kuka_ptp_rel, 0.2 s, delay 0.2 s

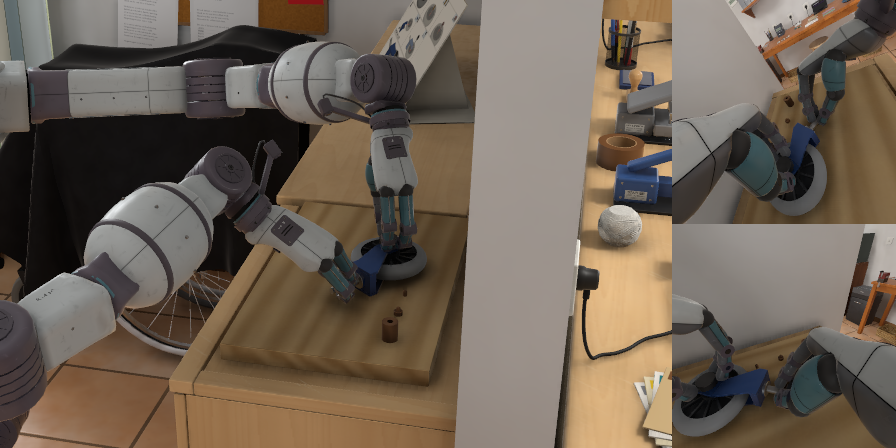R joints 115 45 -74 113 -141 85 -59, 843 -123 61, 40 41 -82, 71 -71 0, 3, tips 22 45 153, 30 67 154, 6 71 154. L joints 122 22 -69 67 96 -74 -27, 909 -15 92, 0 0 -100, -35 94 0, 24, tips 21 -35 153, 30 -81 154, 6 -79 154. Torso joints 283. Camera 983 -1634 916, -9 89 -45, 100 10 0

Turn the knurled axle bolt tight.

R: PTP_REL {A1 -0.19, A2 -0.02, A3 -0.12, A4 -0.05, A5 -0.15, A6 -0.12, A7 0.07}
R: GRIP(0.0)
L: PTP_REL {A1 1.92, A2 0.79, A3 -4.03, A4 4.64, A5 -9.66, A6 -0.25, A7 22.14}
L: GRIP(41.7)
L: SET_thumb({thumb_x 0.1, thumb_y 2.8, thumb_z 0.8})
L: SET_index({index_x -0.1, index_y -0.6, index_z 1.0})
L: SET_middle({middle_x 0.0, middle_y -3.8, middle_z 0.9})
SET_torso({t1 2.0})
